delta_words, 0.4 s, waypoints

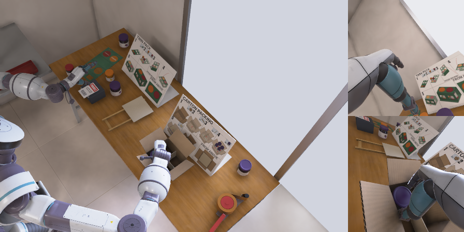R -15 1728 828, -5 100 1, 11 -1 99, 46, tips 21 12 153, 21 102 155, 8 55 82. L -421 1530 1260, 51 58 64, -37 81 -45, 85, tips 21 14 152, 21 -129 153, 9 -54 93. Base. Camera 1828, 4 84 54, 100 -5 0

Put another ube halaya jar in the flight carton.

R left 3 up 91 near 2 tipaway 4 cw 3 tipright 2 close 1t499502500i500500500m500500508 L right 0 close 1t500499500i500500500m500500500 B500500500
